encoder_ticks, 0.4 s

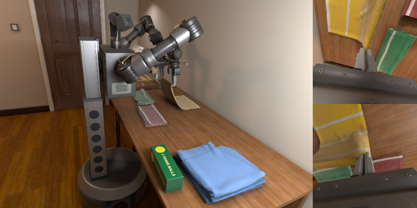R joints 129 17 -109 125 -64 20 20, 427 -111 972, 11 1 -99, -4 -100 -2, 3. L joints 130 15 -110 125 -62 18 -71, 430 100 973, 15 -1 -99, -99 1 -15, 6. Torso joints 622. Base. Camera -164 -1191 1353, 36 84 -41, 93 -37 6
3511,2239,807,3470,1319,2277,2277,3,3525,2216,797,3474,1338,2252,1244,6,622,0,0,2048

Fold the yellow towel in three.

3436,2232,807,3535,1346,2266,2347,1,3459,2205,784,3538,1376,2242,1316,7,622,0,0,2048
